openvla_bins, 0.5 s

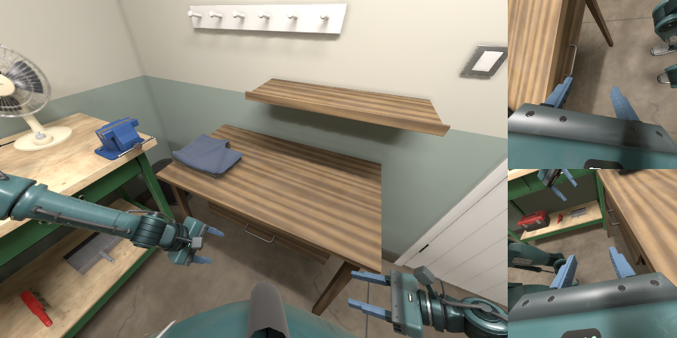R 252 298 467, -78 10 61, 47 -56 68, 60. L -122 235 569, 55 46 70, -39 88 -27, 70. Base. Head 3 40. Camera 1371, 0 -77 -64

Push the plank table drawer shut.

done
